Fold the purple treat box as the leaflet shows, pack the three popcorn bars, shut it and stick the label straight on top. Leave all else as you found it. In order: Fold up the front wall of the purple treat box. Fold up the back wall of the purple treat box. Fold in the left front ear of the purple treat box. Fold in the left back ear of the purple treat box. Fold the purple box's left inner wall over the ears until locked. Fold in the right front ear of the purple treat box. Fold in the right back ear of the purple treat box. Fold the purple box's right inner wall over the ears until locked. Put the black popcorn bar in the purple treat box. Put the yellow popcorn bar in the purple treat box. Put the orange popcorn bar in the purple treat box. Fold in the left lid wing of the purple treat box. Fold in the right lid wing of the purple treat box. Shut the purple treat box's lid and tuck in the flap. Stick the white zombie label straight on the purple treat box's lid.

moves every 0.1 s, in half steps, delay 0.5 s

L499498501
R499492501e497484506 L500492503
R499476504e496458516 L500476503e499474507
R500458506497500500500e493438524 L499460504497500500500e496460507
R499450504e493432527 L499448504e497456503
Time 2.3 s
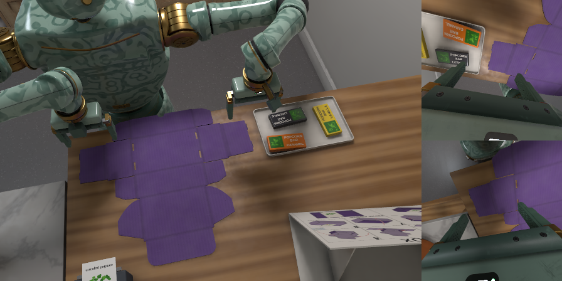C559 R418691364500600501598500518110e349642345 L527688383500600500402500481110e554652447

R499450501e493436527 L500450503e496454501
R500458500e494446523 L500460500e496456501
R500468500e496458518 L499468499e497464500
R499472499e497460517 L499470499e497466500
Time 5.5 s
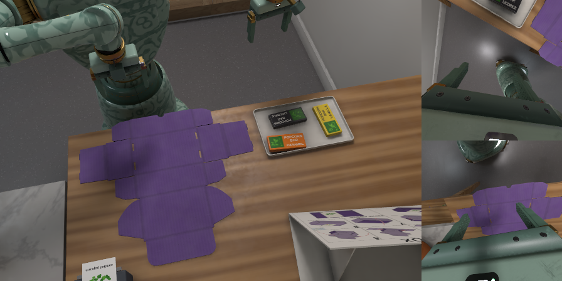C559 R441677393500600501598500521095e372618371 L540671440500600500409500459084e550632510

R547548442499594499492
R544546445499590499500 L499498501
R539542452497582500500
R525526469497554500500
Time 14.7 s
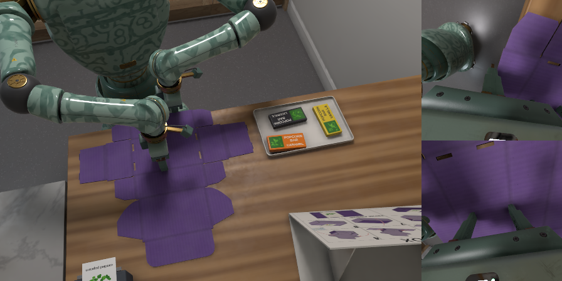C559 R461718365500600501521501402071e391649371 L469719407500600504521504402000e531651440

L503466477479500496500
L503468475483500497500
L504472473483500497500
L503476480484500499500
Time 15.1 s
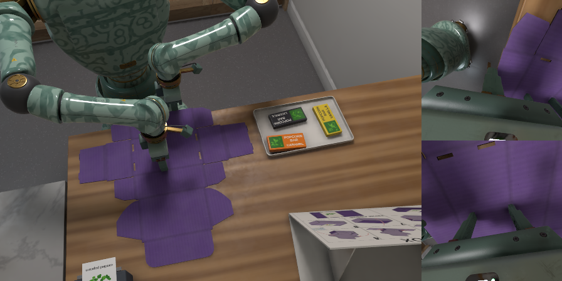C559 R461718365500600501521501402071e391649371 L469715406501600496521496402000e532649440

L501480490486500500540
L497492497479504510500
L493502499473506518500
L494508497480504517500
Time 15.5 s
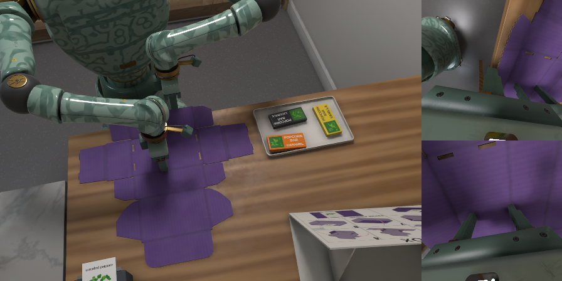C559 R461718365500600500521501402071e391649371 L470708402504599483520483404000e533644441

L497504497492502509500
L497502497497502503500
hold
hold
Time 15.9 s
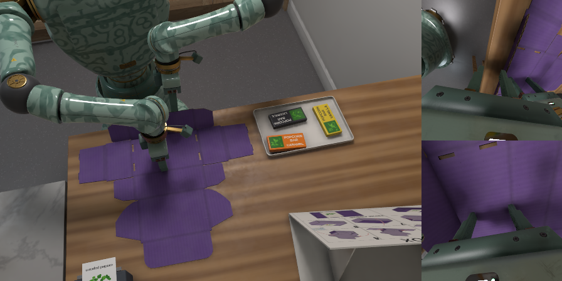C559 R461718365500600500521500402071e391649371 L470705401500595470519471406040e536644444

L501500499
L501498499500500500506
L501490501
L503482506
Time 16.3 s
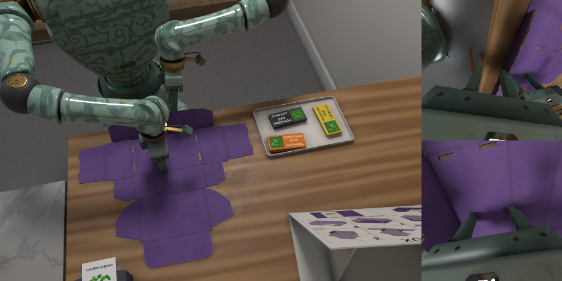C559 R461718365500600500521500402071e391649371 L469706401493593464520466408040e539648449

hold
L500492503
hold
hold
hold
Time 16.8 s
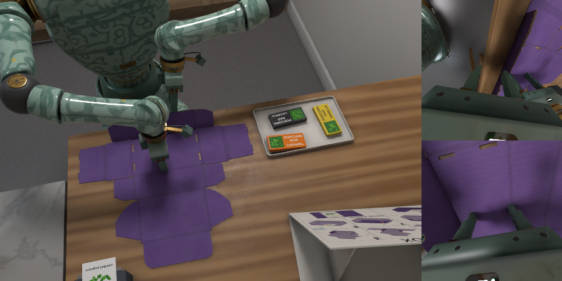C559 R461718365500600501521501402071e391649371 L469706401493593465519466408045e539647449

hold
L500526489490508513503
L499548479479516527500
L497548483475518531495
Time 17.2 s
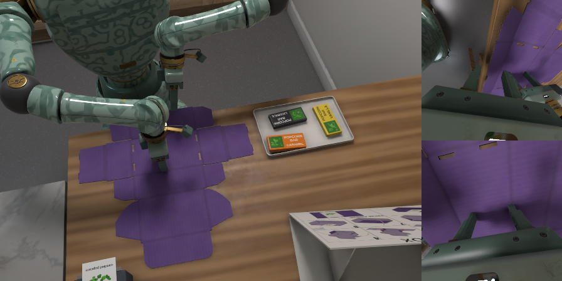C559 R461718365500600500521501402071e391649371 L470703401493593464520466408046e540646450

L493530490476518530494
L491506489483516531500
L494486483490516533495
L499474479496516530500
L501468476501512527495
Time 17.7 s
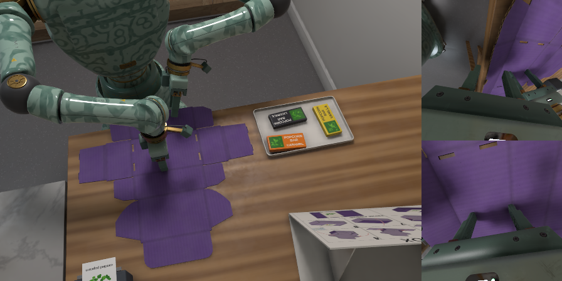C559 R461718365500600500521501402071e391649371 L469709399482589458518461410049e543653456

L504470470509508520500
L506482466514506514491e494484475
L506500466514502508500
L506516475513500504494
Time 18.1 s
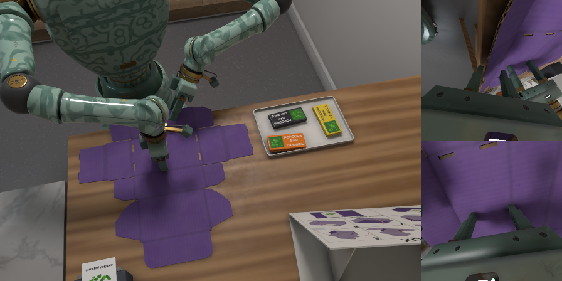C559 R461718365500600500521501402071e391649371 L468711396458577452516454413038e547661468

L503518492510500501500
R500502503 L500512503506500500481
R500482500499502499500 L499506507503500500500
R499458499
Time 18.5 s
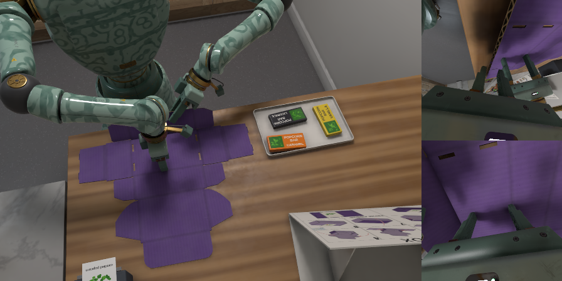C559 R461718365500600500521500402071e391649371 L469706389442571460517463409025e547659467

R499444496500504500500
R499448496
R500466497 L499502501
R500484500
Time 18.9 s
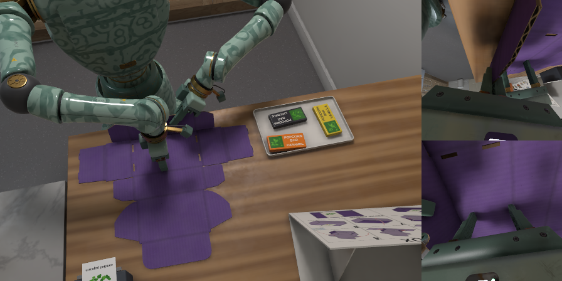C559 R461718365500600501521501402072e391649371 L469709388441573465517468407003e546660464

hold
hold
hold
hold
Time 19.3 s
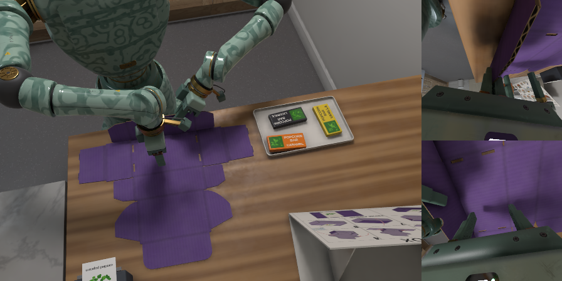C559 R460708364500600500519500402072e390643370 L469709388441573465517468407003e546660464

R465470493508508491503 L497500494540494508500
R431442487518514482504e391498473 L496498487576490517500
R414432482521514476500 L489502486591486520500
R417432485523514477500 L490506490592484521500
R421428486523516477500 L493512493592484524500
R419430485524516476503 L493514493584486524500
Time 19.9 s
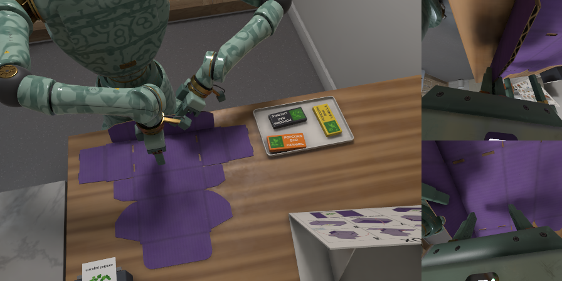C559 R461706364500600500519500402072e390642370 L469709388441573465517468407003e546660464

R418438483528522472500 L494510497552492515500
R424446483534530469500 L496502501514496503500
R433462482539540463500 L493498516477496489500
R443476480544548462500 L492494525450494479500
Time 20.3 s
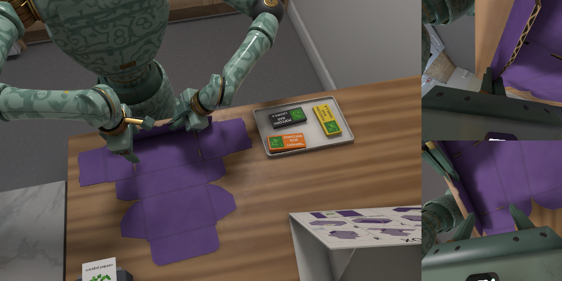C559 R446695361514598511510510401076e365641366 L469709385433575499525520405003e537659448

R453490479545552460500 L489494531439494476500
R459500476545554460497 L489494531438494475500
R462504473547556462500 L487500530438496475500
R465504473544552465500 L487502530438496475500
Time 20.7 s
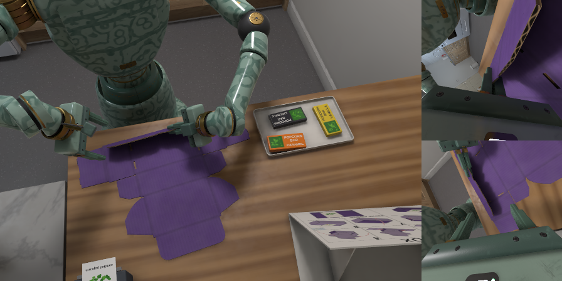C559 R427680357539588527497531405079e341644369 L468711384423558525526564428003e529662439

R477502483525532477500 L489498528441502483500
R493500493508512491500 L494490525445510493500
L503474520451522510500
R501500501 L509460517458534523500
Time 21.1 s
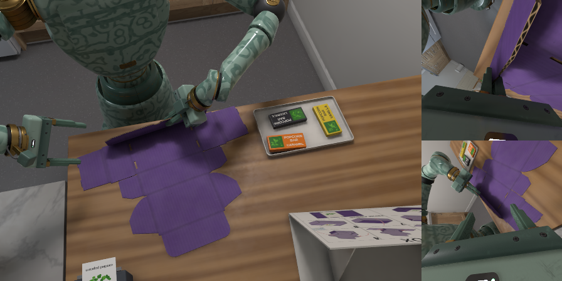C559 R417677352573561530477563426079e321654379 L465709390434575492537523410003e541658454

L514456514462536527500
L517456508463532526500
L514468506473522518500e497536537
L507484504486510509500
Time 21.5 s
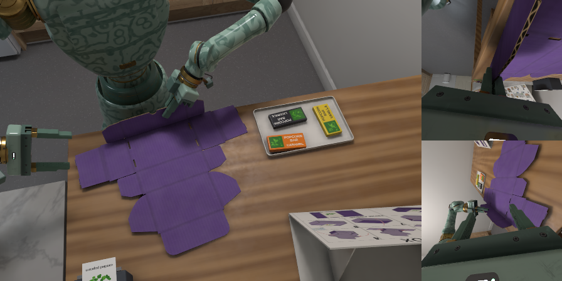C559 R412677348588542520474581447076e312658387 L463707395444572459536476410003e547658466

L501494501496504504500
hold
hold
L499498501499500501500
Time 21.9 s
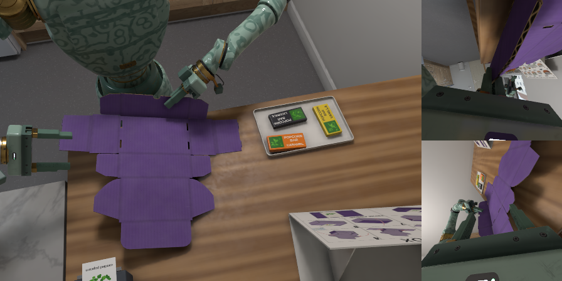C559 R412678348588542520474581447076e312658387 L466699398423548459518454413003e550662480

hold
R499502501
R504530501497498500500
R513564501496498499500
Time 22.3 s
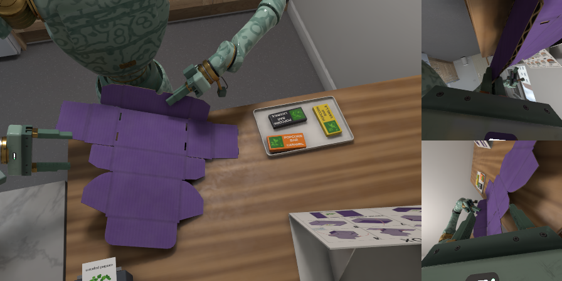C559 R412678348588542520474581447076e312658387 L467697399419542460516450415003e549665482

R535570507496498499500
R559556514
R572544518
R575538518e542522474
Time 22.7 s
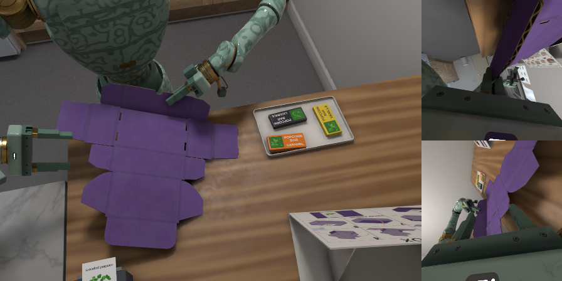C559 R412678348588542520474581447076e312658387 L467697399419542460516450415003e549665482

R567530515
R555520513499500501464
R535502510
R516486507500500500460
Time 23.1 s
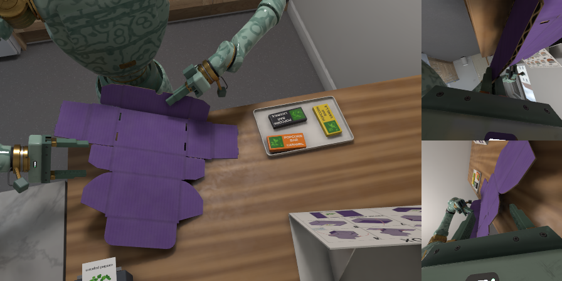C559 R417690349588542521475579445076e316664385 L467697399419542460516450415003e549665482

R507476507499500499482
R507472504496500499475
R504480504494498500500
R501492501490498501500
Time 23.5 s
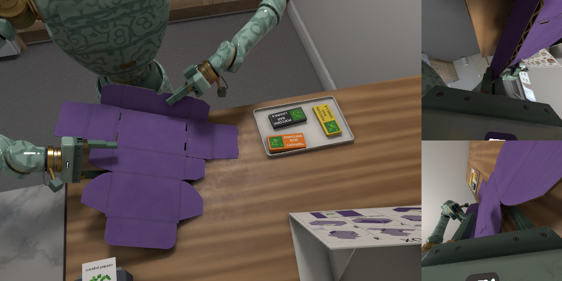C559 R434698353588542521475579444065e325669380 L467697399419542460516450415003e550665482

hold
hold
hold
R510520490482484490500 L496514501507490493500
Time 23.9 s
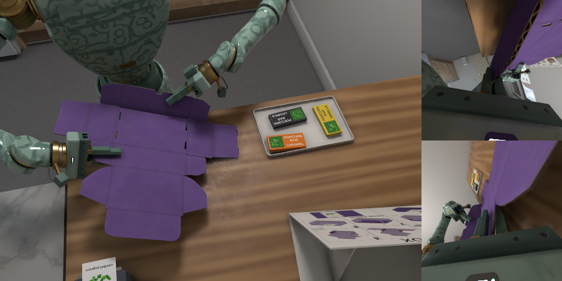C559 R437694354588542521476579444007e327668379 L467697398419542460516449415003e550665482

R524538484467468482500 L490530501516480484500
R530546484462464476500 L489534500517478483500
R527542487460468475500 L489532500517478483500
R527538490460470472500 L487528501517476483500
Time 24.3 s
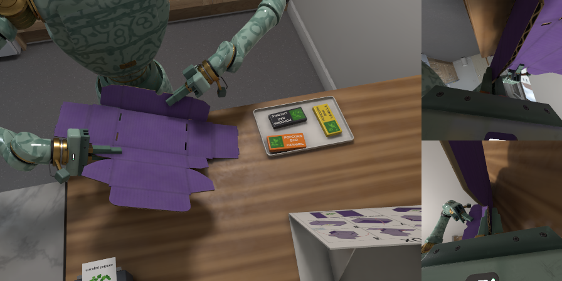C559 R438693355588543520476577441003e327667379 L467697398419542459516449415003e550665482

R525534491460470469500 L486526500516476484500
R527530493462470465500 L486524497517476486500
R524524496465474468500 L489518497516476487533
R514514497476486479500 L492508500510484493500
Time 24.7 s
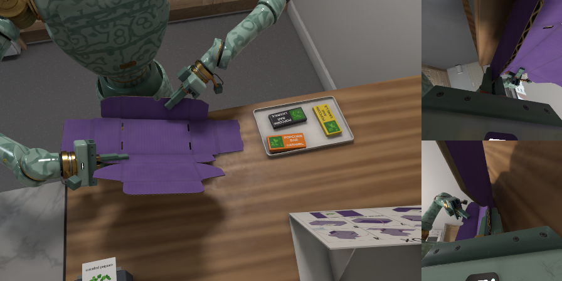C559 R441698353588538529493570429002e335674377 L466701398428551454521453414003e550660478

R504504501
hold
R499498501494500497500 L504496504499502504500
R496498510475500489500 L528486520493508513500
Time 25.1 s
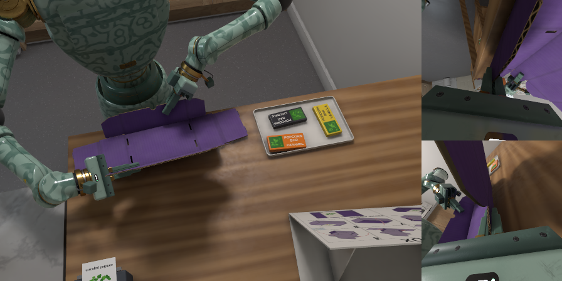C559 R448707351586526543530543415002e349681376 L463708397447567448533460414003e548662470

R492496517453500479500 L554476539487512521494
R490496521446500475500 L568470545490510524500
R492500520448500476500 L569468538496508524489
R490504518448500476500 L569470532496514516500
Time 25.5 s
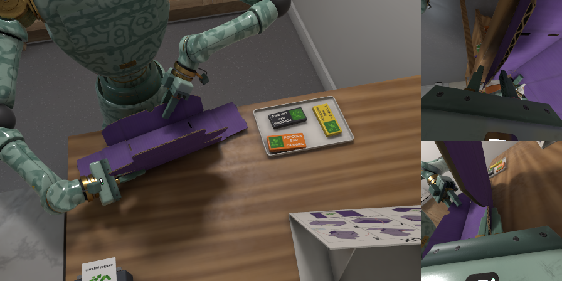C559 R450709351586523546538531413002e354683376 L462709397453571448538462415036e546662467

R492504520445498473500 L574472534492526503493
R493502516458498480500 L558478532476540485500
R496500507482498490500 L533490527457554466496
R500498497508500503500 L517502523448560453500
